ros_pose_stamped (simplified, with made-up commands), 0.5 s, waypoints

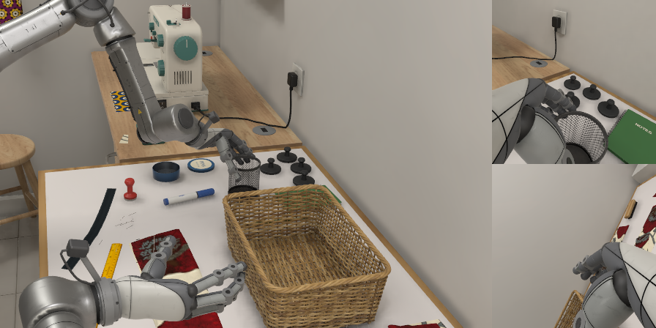R 525 -404 264, 70 71 5, 71 -69 -16, 104, tips 9 -10 133, 25 112 135, 7 113 135, -11 113 131. L 773 209 87, 57 -32 -76, -48 -88 0, 96, tips 10 5 134, 25 -107 135, 6 -107 136, -11 -107 132. Camera 342 -1185 820, 27 85 -45, 96 -28 4
right_pose: {position: {x: 0.5254, y: -0.4037, z: 0.2642}, orientation: {x: -0.656, y: -0.215, z: -0.644, w: 0.330}}
right_gripper: {position: 0.1037}
right_thumb: {thumb_x: 0.0088, thumb_y: -0.0099, thumb_z: 0.1331}
right_index: {index_x: 0.0249, index_y: 0.1122, index_z: 0.1349}
right_middle: {middle_x: 0.0065, middle_y: 0.1127, middle_z: 0.1354}
right_ring: {ring_x: -0.0114, ring_y: 0.1131, ring_z: 0.1314}
left_pose: {position: {x: 0.7732, y: 0.2085, z: 0.0874}, orientation: {x: 0.908, y: -0.233, z: 0.338, w: 0.089}}
left_gripper: {position: 0.0956}
left_thumb: {thumb_x: 0.0095, thumb_y: 0.0051, thumb_z: 0.1337}
left_index: {index_x: 0.0251, index_y: -0.1067, index_z: 0.1353}
left_middle: {middle_x: 0.0065, middle_y: -0.1068, middle_z: 0.1356}
left_ring: {ring_x: -0.0115, ring_y: -0.1068, ring_z: 0.1315}

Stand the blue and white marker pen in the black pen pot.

right_pose: {position: {x: 0.5253, y: -0.4037, z: 0.2643}, orientation: {x: -0.656, y: -0.215, z: -0.644, w: 0.330}}
left_pose: {position: {x: 0.7475, y: 0.2224, z: 0.1654}, orientation: {x: 0.908, y: -0.233, z: 0.338, w: 0.088}}
left_gripper: {position: 0.1032}
left_thumb: {thumb_x: 0.0086, thumb_y: 0.0102, thumb_z: 0.1337}
left_index: {index_x: 0.0246, index_y: -0.1119, index_z: 0.1353}
left_middle: {middle_x: 0.0065, middle_y: -0.1128, middle_z: 0.1355}
left_ring: {ring_x: -0.0115, ring_y: -0.1137, ring_z: 0.1315}
